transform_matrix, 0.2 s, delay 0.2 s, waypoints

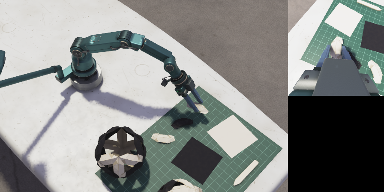R 501 193 784, 58 17 -79, 27 -96 -1, 38. Camera 917 -587 2027, -40 43 -81, 73 68 0
matrix: 0.766 0.268 0.584 0.501 0.210 -0.963 0.167 0.193 0.607 -0.005 -0.794 0.784; gripper: 0.038

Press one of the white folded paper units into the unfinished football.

matrix: 0.811 0.139 0.568 0.506 0.088 -0.989 0.116 0.131 0.578 -0.044 -0.815 0.835; gripper: 0.034
